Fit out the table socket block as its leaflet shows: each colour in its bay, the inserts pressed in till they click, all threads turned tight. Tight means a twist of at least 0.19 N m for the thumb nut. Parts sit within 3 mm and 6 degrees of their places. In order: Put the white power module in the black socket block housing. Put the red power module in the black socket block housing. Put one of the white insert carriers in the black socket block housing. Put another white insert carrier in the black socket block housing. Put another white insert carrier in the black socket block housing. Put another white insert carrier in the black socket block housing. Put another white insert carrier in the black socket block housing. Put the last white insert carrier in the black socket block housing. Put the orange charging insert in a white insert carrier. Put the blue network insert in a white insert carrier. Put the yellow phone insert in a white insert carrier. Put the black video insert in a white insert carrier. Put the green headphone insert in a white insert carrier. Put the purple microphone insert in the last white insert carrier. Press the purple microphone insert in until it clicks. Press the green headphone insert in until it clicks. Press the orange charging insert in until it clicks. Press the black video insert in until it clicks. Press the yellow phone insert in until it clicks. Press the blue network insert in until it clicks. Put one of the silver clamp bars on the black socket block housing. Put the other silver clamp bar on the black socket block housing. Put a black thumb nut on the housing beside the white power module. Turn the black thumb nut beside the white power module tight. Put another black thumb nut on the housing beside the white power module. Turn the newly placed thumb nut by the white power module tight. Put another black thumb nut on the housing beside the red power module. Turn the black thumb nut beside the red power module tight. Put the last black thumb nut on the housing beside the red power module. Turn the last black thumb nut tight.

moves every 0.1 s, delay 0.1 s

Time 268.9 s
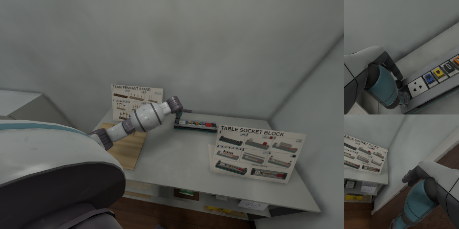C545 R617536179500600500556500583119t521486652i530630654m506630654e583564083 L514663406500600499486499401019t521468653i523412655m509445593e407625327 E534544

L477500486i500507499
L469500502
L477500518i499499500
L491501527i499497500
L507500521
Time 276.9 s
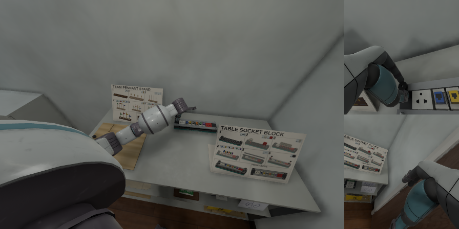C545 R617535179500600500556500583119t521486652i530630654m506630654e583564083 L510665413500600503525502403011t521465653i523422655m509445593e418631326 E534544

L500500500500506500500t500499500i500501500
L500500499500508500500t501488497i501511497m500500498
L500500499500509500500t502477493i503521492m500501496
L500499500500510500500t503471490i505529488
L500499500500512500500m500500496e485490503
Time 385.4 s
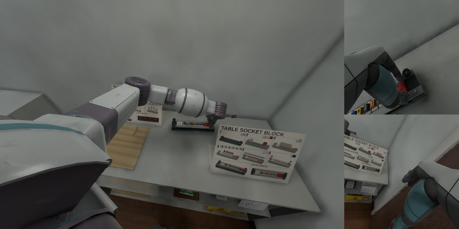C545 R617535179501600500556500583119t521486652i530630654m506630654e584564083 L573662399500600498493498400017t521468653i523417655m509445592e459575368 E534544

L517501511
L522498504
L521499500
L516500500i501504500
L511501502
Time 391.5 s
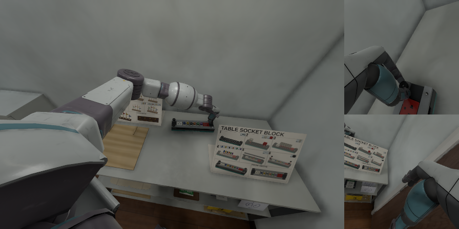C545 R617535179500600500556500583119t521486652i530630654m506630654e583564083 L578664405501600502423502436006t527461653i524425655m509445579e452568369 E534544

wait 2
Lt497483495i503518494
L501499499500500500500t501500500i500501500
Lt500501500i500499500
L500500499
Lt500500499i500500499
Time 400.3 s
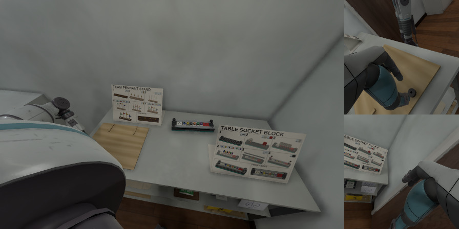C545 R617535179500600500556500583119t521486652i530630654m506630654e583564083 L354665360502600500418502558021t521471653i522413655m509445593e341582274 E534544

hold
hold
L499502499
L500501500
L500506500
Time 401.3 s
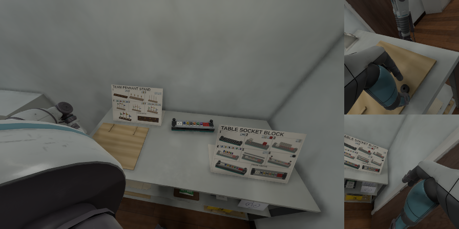C545 R617536179500600500556500583119t521486652i530630654m506630654e583564083 L354674360502600500418501558021t521471653i522413655m509445593e342585275 E534544

L500505500
hold
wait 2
Lt500498500i500503500
Lt500496500i501505500
Lt500496500i501506500
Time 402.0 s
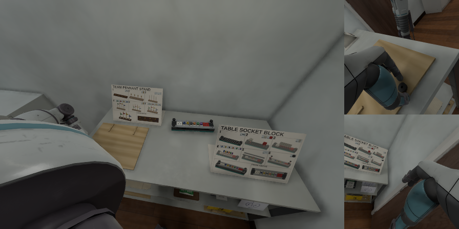C545 R617536179500600500556500583119t521486652i530630654m506630654e583564083 L354675360502600500419501558020t521470653i522414655m509445593e343585276 E534544

Lt500496501i501507500
Lt500497500i501507499
Lt500496500i501507499
Lt500495500i501507500
hold
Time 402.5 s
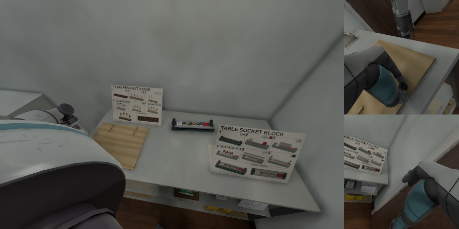C545 R617536179500600500556500583119t521486652i530630654m506630654e583564083 L354675360502600500418501558010t522464653i524422655m509445593e343585276 E534544

Lt500499500i500501500
Lt500496498i500504498m500500499
Lt500491497i501508497m500501496
Lt501489497i502511497
L499498500t501491498m500500496
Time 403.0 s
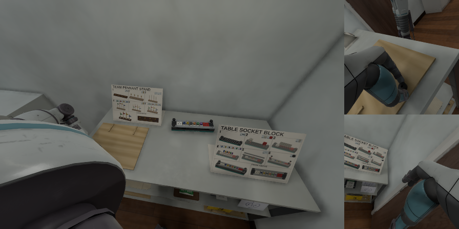C545 R617536179500600500556500583119t521486652i530630654m506630654e583564083 L354675360502600500418501558007t521462653i523423655m509446590e343585276 E534544

L500487500t501491498m500500496
L505473503m500500496
L516462508500499500500m500500496e495487498
L531461514500497500500
L546473521500495500500m500500496
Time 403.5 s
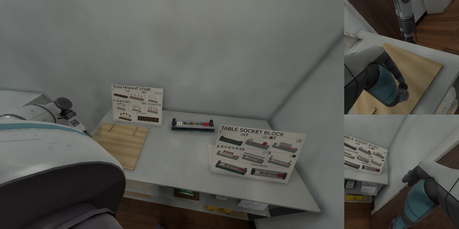C545 R617536179500600500556500583119t521486652i530630654m506630654e584564083 L359663362501600501418500557007t521462653i524424655m509446584e341582274 E534544

L556486526499494500500e505501520
L560494528499494500500m500500496e506498527
L561498527500494499500e507498528
L561498526501493498500m500499498e508498529
L561498525500493498500e510499530
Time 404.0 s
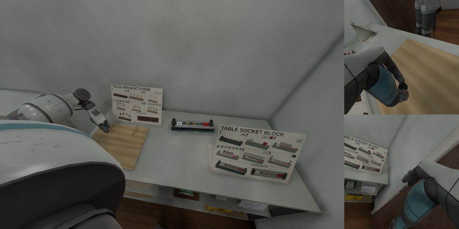C545 R617535179500600500556500583119t521486652i530630654m506630654e583564083 L389656375500600500412500548007t521462653i524424655m509445579e343580285 E534544

L562498524500493499500e511496532
L563498523501493499500e511491533
L563499521501494499500e512488534
L558499519501494498500e513487534
L546498515501495498500e510488525
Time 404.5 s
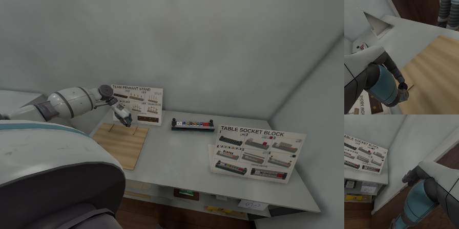C545 R617535179500600500556500583119t521486652i530630654m506630654e583564083 L426655388500600499407500536008t521462653i524424655m509445579e351573308 E534544

L535499510501496498500e508489519
L531499508501497499500e509484521
L530499507501497499500e510485521
L529500508501496499500e508499512
L529501507501496499500e509521505
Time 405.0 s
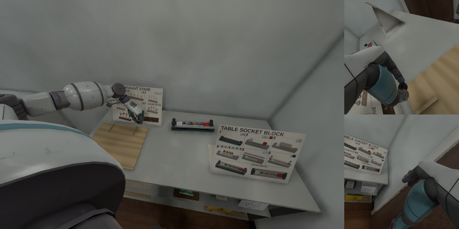C545 R617535179500600500556500583119t521486652i530630654m506630654e583564083 L443654393500600500404500529008t521462653i524424655m509445579e356567320 E534544

L529500506501497499500e511536501
L529499506501497499500e514540500
L538499506500496499500e522550501
L552499508500495499500e531552508
L562500507500494500500e535542515
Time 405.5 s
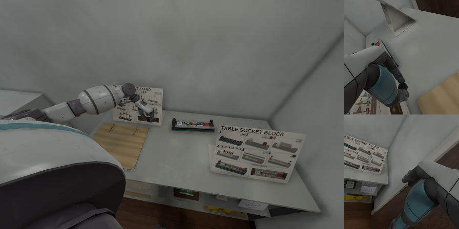C544 R617535179501600500556500583119t521486652i530630654m506630654e584564083 L461654396502600500403502523008t521462653i524424655m509445579e363585321 E534544

L566499507501494500500
L567499505501493500500t502490498
L566502501501493500500
L565502499501493499500
L566503498501493499500
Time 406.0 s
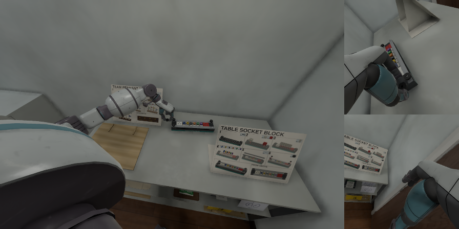C545 R617535179500600500556500583119t521486652i530630654m506630654e583564083 L499654398501600500400501510008t522462653i524424655m509445579e389607331 E534544

L566503496501494500500
L566503495501494500500
L565503494501493499500
L565504492501493499500
L565503490501494499500
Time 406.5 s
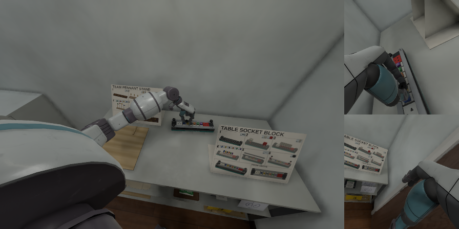C545 R617535179500600500556500583119t521486652i530630654m506630654e583564083 L535656396501600500400501497008t522462653i524424655m509445579e415618338 E534544

L565503490501494499500
L562504490501493500500
L559504489501494500500
L552504490501495499500
L542505492501496499500
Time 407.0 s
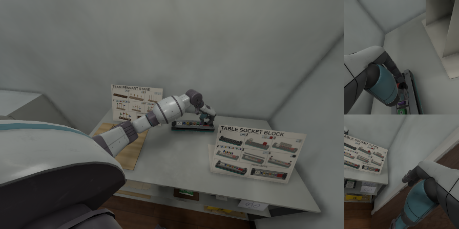C545 R617535179500600500556500583119t521486652i530630654m506630654e583564083 L566656391501600500401501488008t522462653i524424655m509445579e438623340 E534544

L530506494501497499500
L518507497501498499500
L508506498
L502503499500499500500
hold
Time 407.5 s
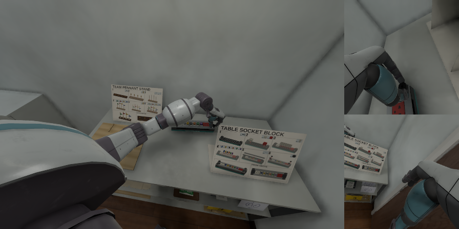C545 R617535179500600500556500583119t521486652i530630654m506630654e583564083 L578659389502600501401502483008t522462653i524424655m509445579e450626339 E534544

hold
L499505502501500499500
L498508504501500498500
L498509503
L499507502
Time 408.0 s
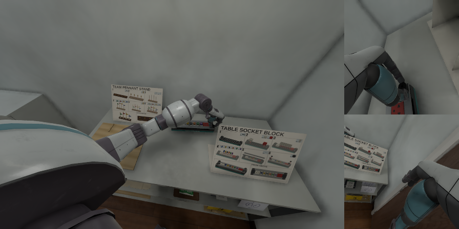C545 R617535179500600500556500583119t521486652i530630654m506630654e583564083 L578661390504600502402504483008t522462653i524424655m509445579e450627338 E534544

L500506500
L500502500
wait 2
Lt501493498i501508498
Lt500498499i500503499
Lt500501500i500499500
hold
Lt500501500i500499500
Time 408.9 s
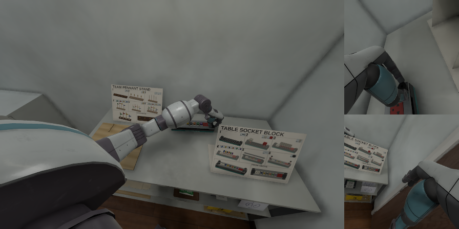C545 R617535179500600500556500583119t521486652i530630654m506630654e583564083 L578663390504600502402504483010t522463653i524422655m509445579e450627338 E534544

L499500499500500501500t500501500
L495499497500500503500t500503500i499497500
L490499493499501505500t500504500i499495499m500501504
L488499488499501504500i500496499m500501508
L486500485i500501499m500502509
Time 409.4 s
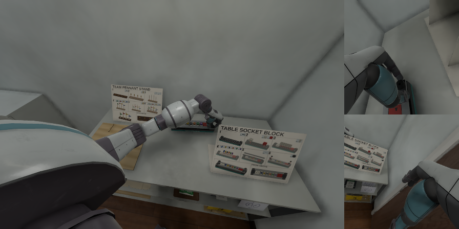C545 R617535179500600500556500583119t521486652i530630654m506630654e583564083 L575663388499600501401499484017t522467653i522412655m509445581e449626338 E534544

L479500491t500501500i501505499m500500508
L474499502i500506499m499499506
L480499519i500505499
L493501530
L511501527i500501500m500500501
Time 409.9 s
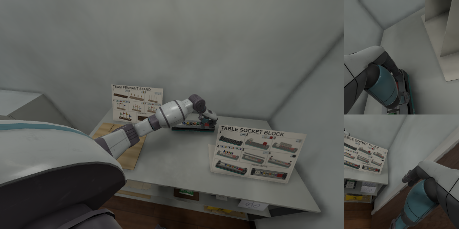C544 R617535179501600500556500583119t521486652i530630654m506630654e584564083 L566663392499600501401499484016t522468653i523417654m508445592e441625339 E534544

L524500516i500500501
L523499499
L515499487
L507500481
L502500481500500500500
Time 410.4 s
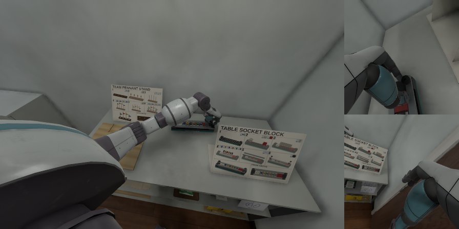C545 R617535179500600500556500583119t521486652i530630654m506630654e583564083 L574662392498600501401498483018t522468653i522414655m508446592e449625340 E534544

L495500480
L489500482i501507499
L479500491i501509498
L474500502i501509498
L480499518
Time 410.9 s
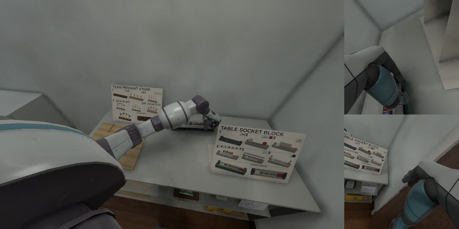C544 R617535179500600500556500583119t521486652i530630654m506630654e583564083 L567662386498600501401498483016t522468653i523418654m508446593e441627337 E534544

L493501529i499500500
L511501527i499497501
L524501515
L523499499
L515499487
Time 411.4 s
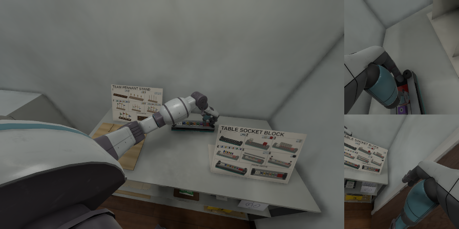C545 R617535179500600500556500583119t521486652i530630654m506630654e583564083 L571663395498600500401498484016t522468653i523417655m508446593e447624340 E534544

L507499482
L502500480
L496501480
L489501482i501508499
L479500491i501509498
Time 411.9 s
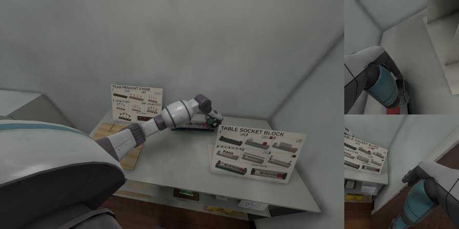C545 R617535179500600500556500583119t521486652i530630654m506630654e583564083 L573663385498600501401498483019t522468653i522411656m508446593e446627338 E534544

L473500502i501509498
L479499519
L493501529i500499500
L512501526i500497501
L524501515
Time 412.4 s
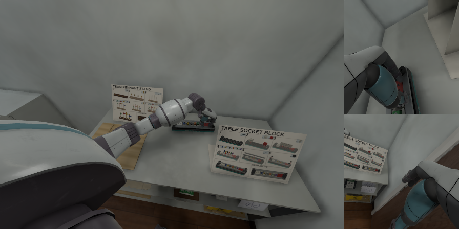C545 R617535179501600500556500583119t521486652i530630654m506630654e584564083 L566663393498600501401498483016t522468653i523418654m508446593e442625339 E534544

L523499499
L514499487
L507499481
L502500480i500501500
L496501480i501505499
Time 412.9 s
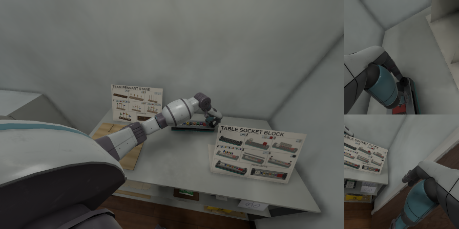C545 R617535179500600500556500583119t521486652i530630654m506630654e583564083 L575662389498600501401498483020t522468653i522410656m508446593e449626339 E534544

L489501483i501508499
L479500491i501509498
L473500502i501509498
L479500519i500506499
L493501528i500500501
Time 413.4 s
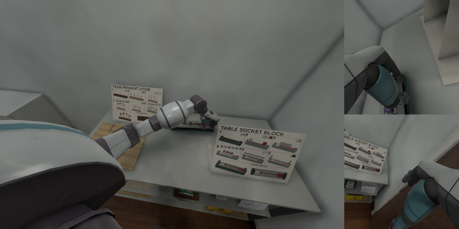C544 R617535179500600500556500583119t521486652i530630654m506630654e584564083 L566662388498600501401499484015t522468653i523419654m508446593e440626338 E534544

L511500526i499497501
L524500515
L523500499
L515499487i500499500
L507499482
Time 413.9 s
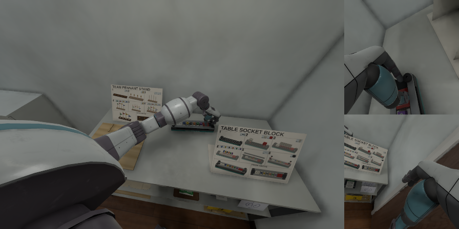C545 R617535179500600500556500583119t521486652i530630654m506630654e583564083 L573663393498600501401498483017t522468653i522415655m508446593e449625340 E534544

L502500480
L495501480i501505499
L489500482i501508499
L479500491i501509499
L473500502i501509499
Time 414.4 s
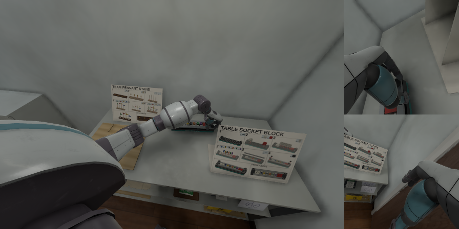C544 R617535179500600500556500583119t521486652i530630654m506630654e583564083 L572662385498600501401498484018t522468653i523413655m508446593e446627338 E534544

L480500518
L494501529i499500500
L511500526i499497500
L523500515
L523500499
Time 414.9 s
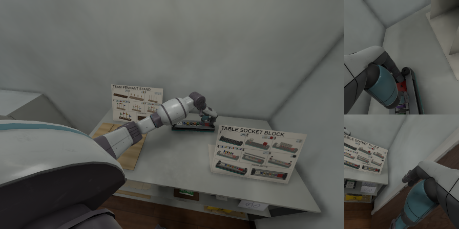C545 R617535179500600500556500583119t521486652i530630654m506630654e583564083 L570663395498600500401498484016t522468653i523417655m508446593e447624340 E534544

L515499488
L507499482
L502500480
L496501479
L488500482i501508499
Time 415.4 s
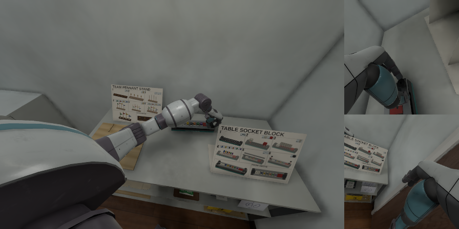C545 R617535179500600500556500583119t521486652i530630654m506630654e583564083 L574663387498600501401498483020t522468653i522410655m508446593e448626338 E534544

L479500491i501509499
L473500502i501509499
L479500519i501507499
L493501529i500499500
L511501526
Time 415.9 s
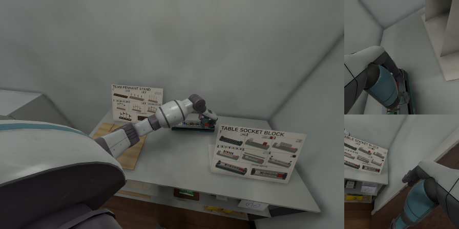C545 R617535179501600500556500583119t521486652i530630654m506630654e584564083 L566662392498600501401499484015t522468653i524420654m508446593e442625339 E534544

L524500515
L523499499i499498500
L515499487
L511500478
L510500475
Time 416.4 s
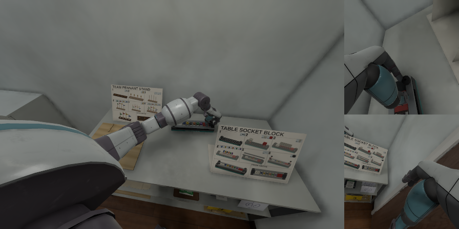C545 R617535179500600500556500583119t521486652i530630654m506630654e583564083 L575662391498600501401498483019t522468653i522412655m508446593e450625339 E534544

L507500482i501504500
Li500503500
Li500501500
hold
L499500501
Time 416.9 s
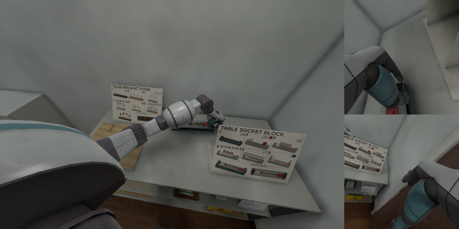C545 R617535179500600500556500583119t521486652i530630654m506630654e583564083 L577662386498600501401498483017t522468653i523416655m508446593e450626338 E534544

L496500503
L492500505
L490500498
L487500490
L479501493i500504499
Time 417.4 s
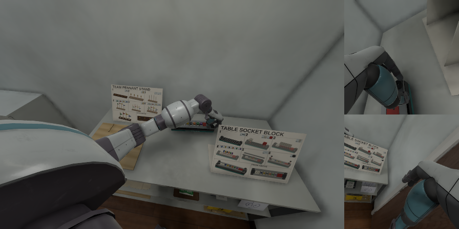C545 R617535179500600500556500583119t521486652i530630654m506630654e583564083 L574662386498600501401498484018t522468653i523413655m508446593e448626338 E534544

L474501502i500505499
L480500518
L493501530
L511501527i500499500
L524501516
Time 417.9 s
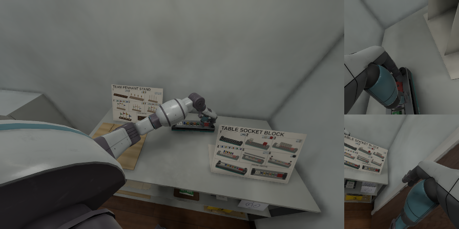C545 R617535179501600500556500583119t521486652i530630654m506630654e584564083 L567662393498600501401498484016t522468653i523417654m508446593e442625339 E534544

L523500499
L514499487
L507499481
L502500480
L496500480i501505500
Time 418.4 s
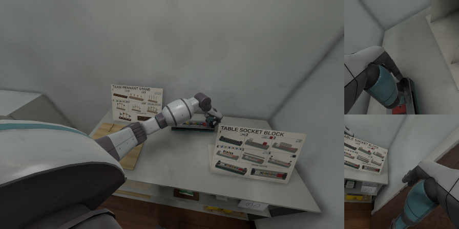C545 R617535179500600500556500583119t521486652i530630654m506630654e583564083 L575662389498600501401498483019t522468653i522411655m508446593e449626339 E534544

L488500483i501507500
L479500491i501508499
L474501502i501508499
L480500519i500505499
L493501529i499499500
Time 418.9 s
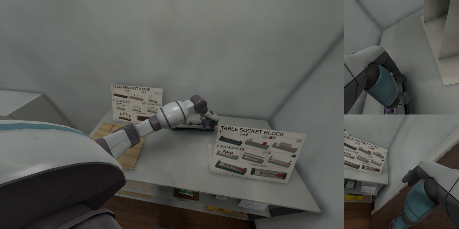C544 R617535179500600500556500583119t521486652i530630654m506630654e584564083 L566662388498600501401499484015t522468653i523419655m508446593e441626338 E534544

L511501526499500500500
L524500515
L523499499
L515499487i500499500
L507500481
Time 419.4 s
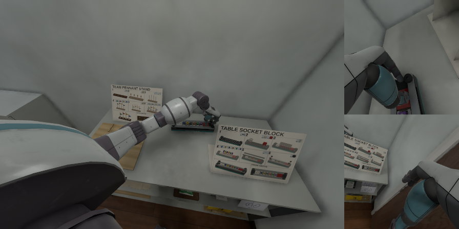C545 R617535179500600500556500583119t521486652i530630654m506630654e583564083 L574662393498600500401498483017t522468653i523416655m508446593e449625340 E534544

L502500480
L495501480
L488501483i501506499
L479500491i501508499
L474500502
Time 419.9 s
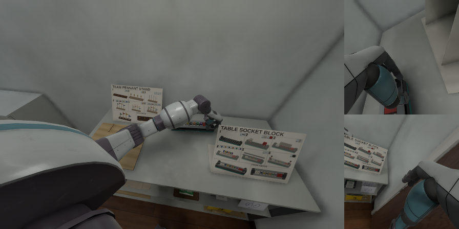C544 R617535179500600500556500583119t521486652i530630654m506630654e583564083 L570663385498600501401498484017t522468653i523415655m508446593e443627337 E534544

L480500519
L494501529i500499500
L511500526
L523500515i499498500
L523500499
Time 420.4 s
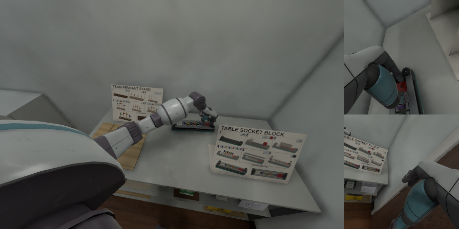C545 R617535179500600500556500583119t521486652i530630654m506630654e583564083 L570663395498600500401498484016t522468653i523417655m508446593e447624340 E534544

L515499487
L507499481
L502500481i500501500
L495501480
L488501482i501507499
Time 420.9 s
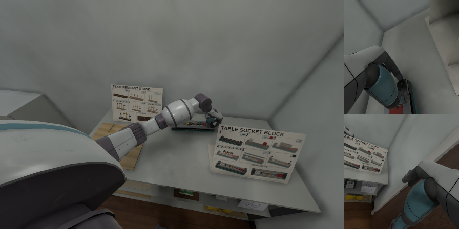C545 R617535179500600500556500583119t521486652i530630654m506630654e583564083 L574662387498600501401499483019t522468653i522411655m508446593e448626338 E534544

L479500491i501508499
L474500502i501508499
L480500518
L494501529i500499500
L511501526
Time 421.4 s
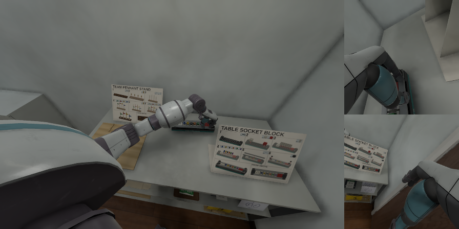C544 R617535179501600500556500583119t521486652i530630654m506630654e584564083 L566662390499600501401499484015t522468653i523419654m508446593e441626338 E534544

L523501515i499498500
L523500499
L515498488
L507499482i500499500
L502500480
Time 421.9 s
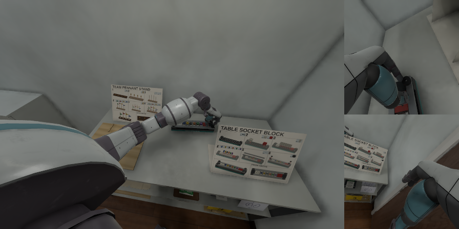C545 R617535179500600500556500583119t521486652i530630654m506630654e583564083 L575662391498600501401498483018t522468653i522413655m508446593e449625340 E534544

L495501480
L488502482i501506499
L479501491i501507499
L474501502i501507499
L481500518i500502500
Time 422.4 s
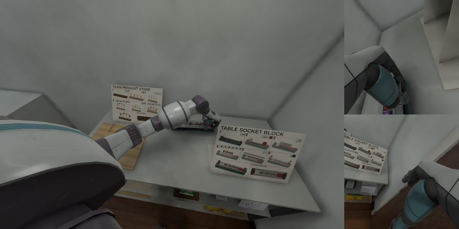C544 R617535179500600500556500583119t521486652i530630654m506630654e583564083 L569662385498600501401498483016t522468653i523417654m508446593e443627337 E534544

L493501529i499499500
L511500526
L524500515
L523500499
L514499488
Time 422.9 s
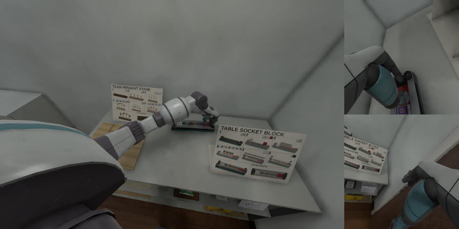C545 R617535179500600500556500583119t521486652i530630654m506630654e583564083 L572662395498600500401498484016t522468653i523417654m508446593e447624340 E534544

L507500482
L502500480i500501500
L495501479
L488502482i501506500
L479502491i501507499
